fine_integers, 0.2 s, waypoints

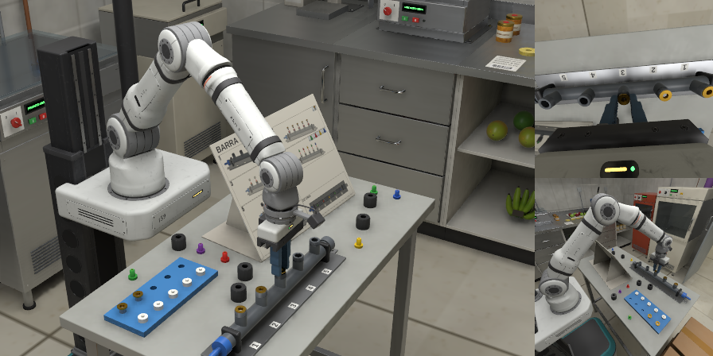R 626 -197 97, -1 0 -100, 0 -100 0, 22. Camera 1303 -1326 987, -47 75 -46, 85 53 -1
62611,-19675,9693,-31396,-35,87,2162

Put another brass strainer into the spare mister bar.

62629,-19675,9431,-31397,-35,77,1611
